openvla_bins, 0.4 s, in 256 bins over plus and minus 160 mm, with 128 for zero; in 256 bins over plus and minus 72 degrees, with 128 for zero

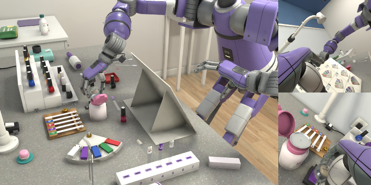R -185 1 1127, 0 88 48, -91 20 -36, 39, tips 16 19 124, 24 73 125, 7 74 126, -10 42 56. L 243 -35 901, -46 39 80, 59 80 -5, 96, tips 15 12 123, 21 -106 124, 4 -106 125, -13 -107 122. Base. Camera 613, 1 -88 -48

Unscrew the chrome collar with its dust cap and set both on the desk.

127 128 128 127 199 167 127 128 125 128 128 131 128 128 131 128 128 127 133 128 128 128 128 128 128 255 128 128 128 128 128 128 128 128 128 128 128 128 128 128 128
